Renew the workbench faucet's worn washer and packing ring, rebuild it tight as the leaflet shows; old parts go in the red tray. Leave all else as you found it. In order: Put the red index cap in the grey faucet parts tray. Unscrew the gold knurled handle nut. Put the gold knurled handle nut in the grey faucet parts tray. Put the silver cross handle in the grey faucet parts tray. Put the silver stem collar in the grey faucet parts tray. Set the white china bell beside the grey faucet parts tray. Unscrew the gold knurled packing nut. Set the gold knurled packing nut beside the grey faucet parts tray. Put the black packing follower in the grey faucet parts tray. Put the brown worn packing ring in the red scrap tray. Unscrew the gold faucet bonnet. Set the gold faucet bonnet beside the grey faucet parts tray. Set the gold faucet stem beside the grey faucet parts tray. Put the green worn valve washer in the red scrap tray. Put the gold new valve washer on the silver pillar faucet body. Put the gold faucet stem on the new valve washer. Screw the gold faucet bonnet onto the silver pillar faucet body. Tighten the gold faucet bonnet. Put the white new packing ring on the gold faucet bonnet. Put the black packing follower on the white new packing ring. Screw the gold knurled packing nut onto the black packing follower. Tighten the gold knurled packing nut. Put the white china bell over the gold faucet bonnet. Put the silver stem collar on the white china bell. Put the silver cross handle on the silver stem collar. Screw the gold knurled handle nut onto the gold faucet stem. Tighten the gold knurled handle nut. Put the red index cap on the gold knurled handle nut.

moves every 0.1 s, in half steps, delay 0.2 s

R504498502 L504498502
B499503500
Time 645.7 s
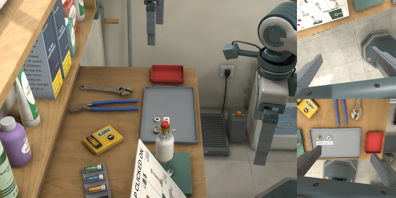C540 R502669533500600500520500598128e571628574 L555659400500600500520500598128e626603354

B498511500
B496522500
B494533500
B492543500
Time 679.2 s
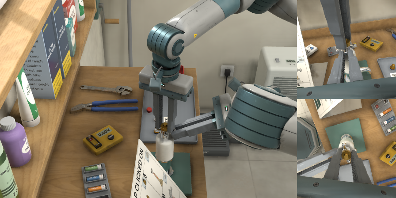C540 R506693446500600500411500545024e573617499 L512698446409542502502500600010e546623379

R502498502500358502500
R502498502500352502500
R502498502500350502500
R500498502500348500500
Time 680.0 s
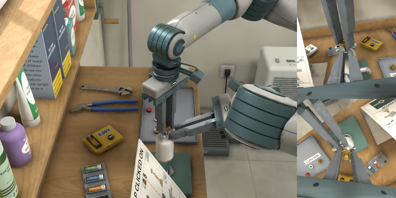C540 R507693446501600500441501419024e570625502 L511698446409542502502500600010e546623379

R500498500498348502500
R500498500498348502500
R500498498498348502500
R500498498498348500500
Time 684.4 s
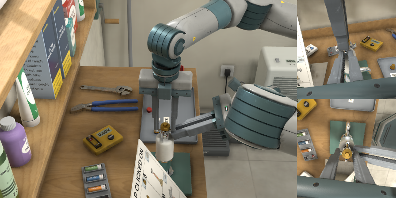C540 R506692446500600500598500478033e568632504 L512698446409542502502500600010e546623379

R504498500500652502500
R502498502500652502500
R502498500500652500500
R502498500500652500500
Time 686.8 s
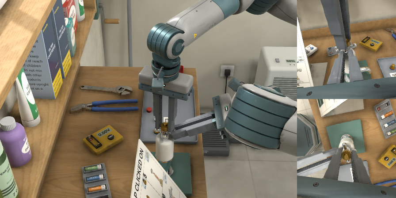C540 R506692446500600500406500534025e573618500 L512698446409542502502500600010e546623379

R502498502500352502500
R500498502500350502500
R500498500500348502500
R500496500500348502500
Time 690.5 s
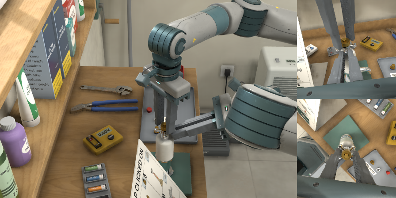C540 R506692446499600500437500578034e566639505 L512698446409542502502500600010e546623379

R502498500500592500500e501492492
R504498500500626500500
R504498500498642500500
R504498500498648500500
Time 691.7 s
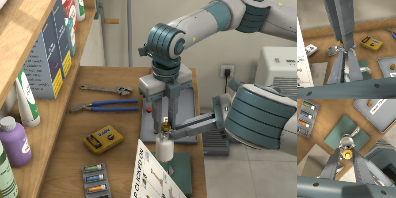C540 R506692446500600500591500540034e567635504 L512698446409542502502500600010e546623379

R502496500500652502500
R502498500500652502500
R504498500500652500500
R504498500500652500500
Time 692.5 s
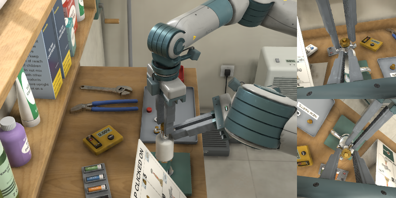C540 R506692446500600500531500405034e569629504 L512698446409542502502500600010e546623379

R502496500500652502500
R504498500500652500500
R502498502500652500500
R504498500500652500500
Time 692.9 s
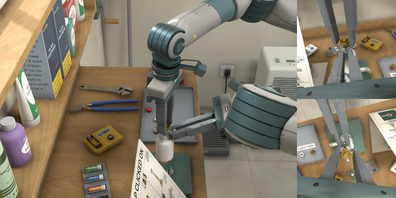C540 R506692446500600500450500413034e570625503 L512698446409542502502500600010e546623379

R502498500500652500500
R504498500500652500500
R504498500500646500500
R502498500500606500500
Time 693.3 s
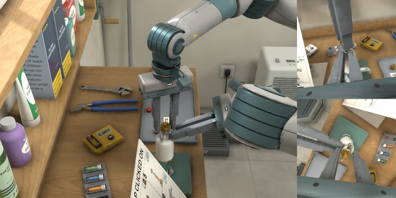C540 R506692446500600500402500479034e571622501 L512698446409542502502500600010e546623379

R502498502500562500500
hold
R502498502500508500467
hold
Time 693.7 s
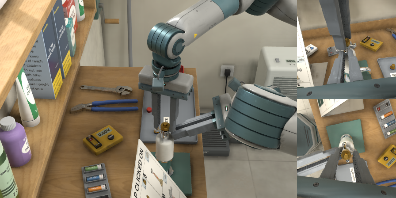C540 R506692446500600500409500542034e572619500 L512698446409542502502500600010e546623379

hold
hold
R504498500500492502500
R504498500500454502500
R502498500500410500500
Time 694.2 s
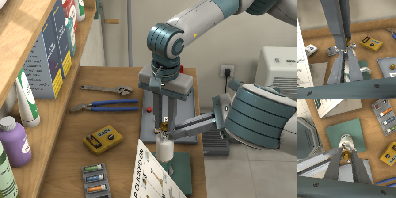C540 R506692446500600500411500545025e572619500 L512698446409542502502500600010e546623379

R502498500500374500500
R502498502500358500500
R502498502500352502500
R502498502500350502500
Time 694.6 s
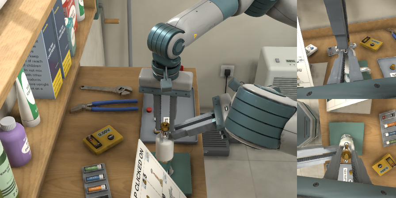C540 R506692446500600500400500508025e572621501 L512698446409542502502500600010e546623379

R500496502500348502500e492524503
R500496500500348502500
R500498500500348502500
R500498500500348502500
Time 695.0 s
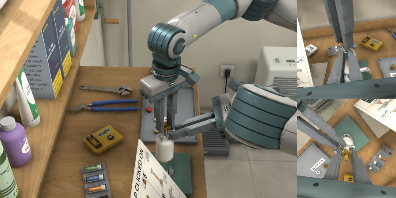C540 R507692446500600500426500433025e570625503 L511698446409542502502500600010e546623379

R500498500500348502500
R500498500498348502500
R500496500498348500500
R500496498498346500500
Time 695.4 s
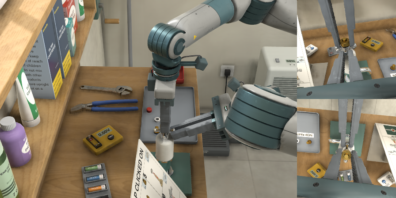C540 R507692446500600500500500400025e569628503 L511698445409542502502500600010e546624379

R500498498498346502500
R500498498498348502500
R500498498498348502500
R500498496500348500500
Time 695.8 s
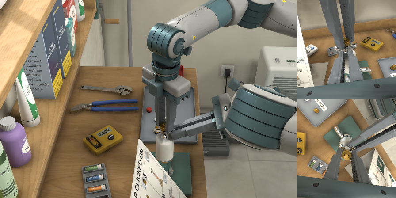C540 R507692446501600500574500433025e568632504 L511698445409542501501500600010e546624379

R502496496500348500500e496512494
R502496496500348500500
R502496496498348500500
R502498496498346500500
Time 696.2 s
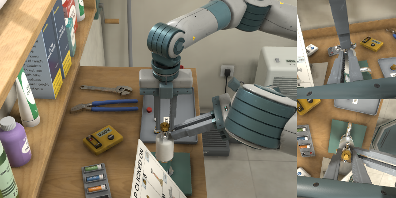C540 R506692446500600500599500510025e568634504 L512698445409542501501500600010e546624379

R502498498498346500500
R504498498500348500500
R504496498500348500500
R504496498500348500500
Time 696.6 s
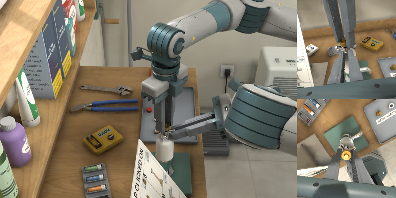C540 R506692446500600500559500581025e567636504 L512698445409542501501500600010e546623379

R504496498500348500500
R504496498500354500500
R504498498500394500500
R504498500500438500500
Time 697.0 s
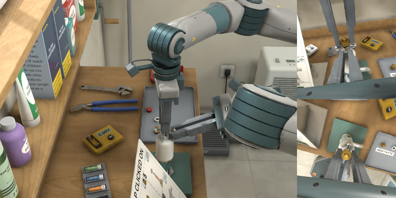C540 R506692446500600500480500598025e567638505 L512698446409542502502500600010e546623379

hold
R502498500
hold
hold
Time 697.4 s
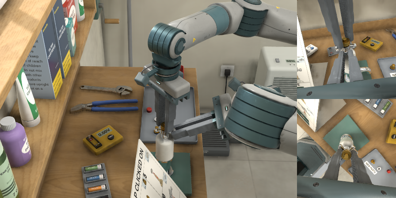C540 R506692446500600500438500579025e566639505 L512698446409542502502500600010e546623379

hold
R502498500500500500510
R502498500500500500509
hold
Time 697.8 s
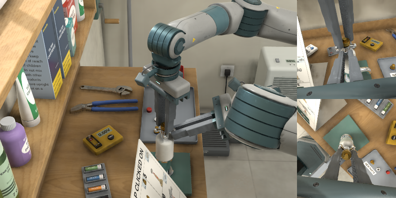C540 R506692446500600500437500578025e566639504 L512698446409542502502500600010e546623379

hold
R504498500500508500500
R504496500500542502500
R504496500500580502500
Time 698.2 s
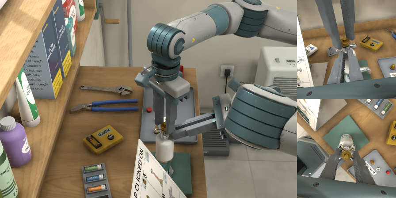C540 R506692446500600500437500578034e566639504 L512698446409542502502500600010e546623379

R502498502498610502500
R502498500498624500500
R504498500498630500500
R504498500500632500500e502488494
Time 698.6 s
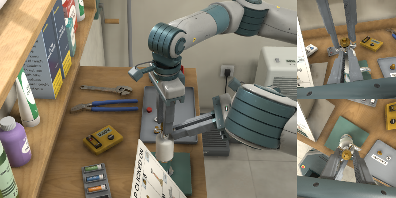C540 R506692446499600500475500597034e567638505 L512698446409542502502500600010e546623379

R504498500500632500500
R502498500500634500500
R502498500500634500500
R502498500500634500500
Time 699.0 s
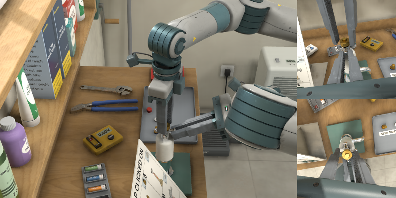C540 R506692446500600500545500589034e567637505 L512698446409542502502500600010e546623379

R504498500500632500500
R504498500500632500500
R504498500500632502500
R502498500500634502500
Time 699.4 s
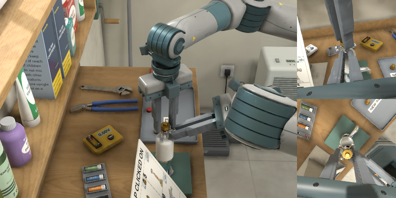C540 R506692446500600500593500536034e567635504 L512698446409542502502500600010e546623379

R502498500500634502500
R502498502498628500500
R502498500498592500500e504486496
R504498502500554500500
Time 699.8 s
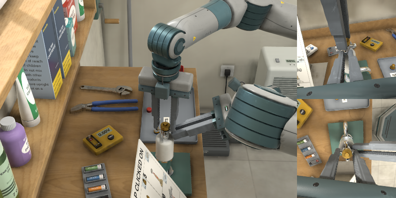C540 R506692446500600500593500464034e568633504 L512698446409542502502500600010e546623379

hold
R504496500500508500466
hold
R502498500
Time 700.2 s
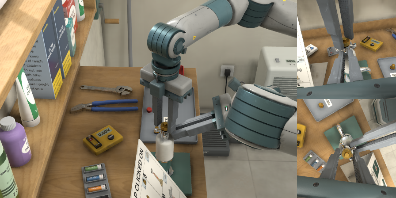C540 R506692446500600500577500437033e569631504 L512698446409542502502500600010e546623379

hold
R502498500500492502500
R502498500500458502500
R502498500500420500500
R502498500500390500500
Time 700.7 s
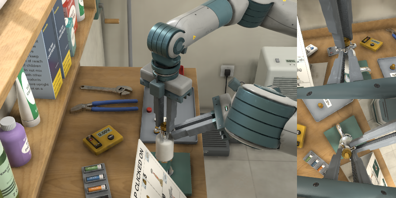C540 R506692446500600500578500437024e569630504 L512698446409542502502500600010e546623379

R502498500500376500500
R502498500500370500500
R502498500500368500500
R502498500500366502500
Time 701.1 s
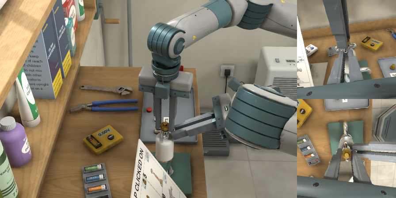C540 R506692446500600500598500483024e568632504 L512698446409542502502500600010e546623379

R502498500500366502500
R502498500500366500500
R500498500500368500500
R500498500500368500500
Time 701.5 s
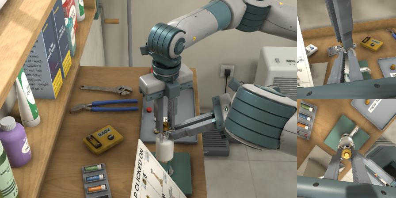C540 R507692446500600500585500553024e567635504 L512698446409542502502500600010e546623379

R500496500500366500500
R500496500498366502500
R500494500498366502500
R500494500498368502500
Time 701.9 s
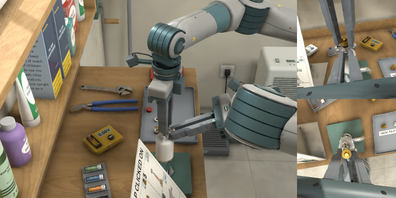C540 R507692446500600500528499596024e567637504 L511698446409542502502500600010e546623379

R502494500500374502500
R502494498500408502500
R502494498500446500500
hold
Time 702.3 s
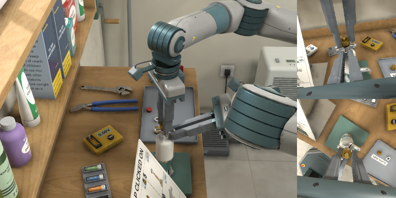C540 R506691446500600500457500590024e567638505 L511698445409542502502500600010e546623379

hold
R502498498500498502500
hold
hold
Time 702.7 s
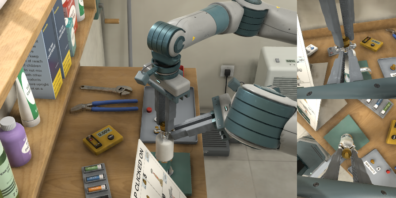C540 R506691446501600500437500578024e566639504 L512698445409542502502500600010e546623379

hold
R502480506500510500500 L504498502500500500516
R503464518500518500500
R508460549500528500500
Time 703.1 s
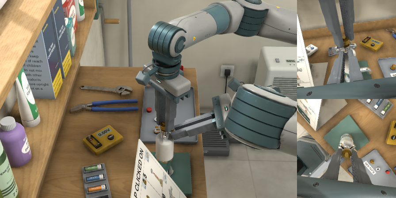C540 R507691446500600500437500578024e566639505 L512698445409542502502500600010e546623379

R514474581500534500500 L506496500
R517496612500538500500 L514492501e504490504
R520516632498540500500 L526490500500502500500
R521532642498542500500 L544494500500504500500
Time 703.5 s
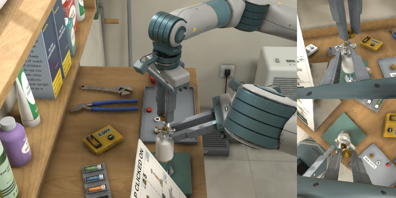C540 R507686452500600500447500585024e568636509 L512698446409542502502500600026e546624379

R521540644500542500500e537526617 L560500499500504500500
R521548642500542498500e539530610 L575508496500504500500
R521552638500542498500e544530604 L579512494
R521558638500542500500 L575514494
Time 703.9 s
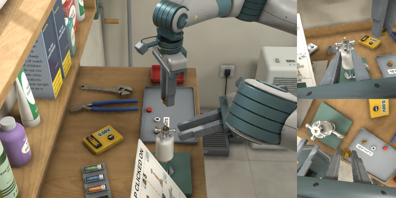C540 R509690473499600500467500595024e573639529 L517697446409542503503500600026e547622381

R521562638500542500500 L565510495
R519564636500542500500 L544506498
R519568634500542500500
R518570630502542498500
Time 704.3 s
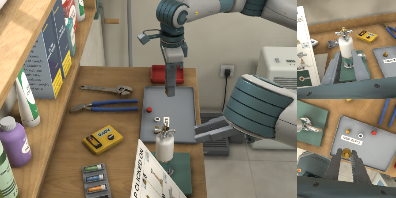C540 R512700495499600499490501600024e581644546 L529699445409542504505500600026e547624387

R518574628502540500500 L504500496
R518578626502540500500
R518582622500540500500
R517588614500536500500
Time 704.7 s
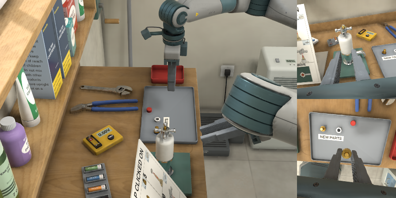C540 R515711517500600500513500599024e589651559 L532700445409542504504500600026e547625389

R516590602500530500500
R512582577502520500500
R508568551
R506544525
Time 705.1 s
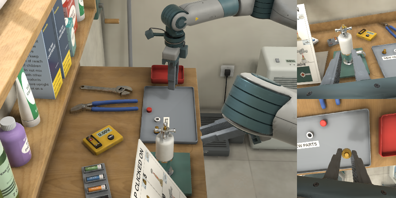C540 R517725536500600499533501594024e597658567 L532700445409542504504500600026e547625389

R503522510
hold
hold
hold
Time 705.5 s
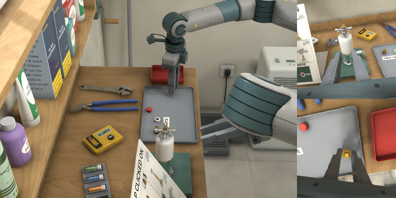C540 R518734542500600500537500593024e599663570 L532700445409542504504500600026e547625389

hold
hold
R500496496
R500496494 L502498496
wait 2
R502496496
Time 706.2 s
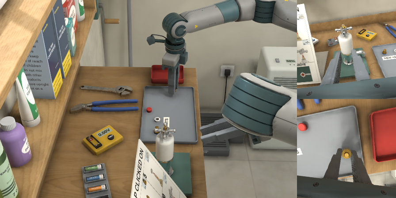C540 R518735542500600500537500593024e599663570 L532700445409542504504500600026e547625389

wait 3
R500498498 L500500496
R500502498
R502506498
R502510498 L502498498
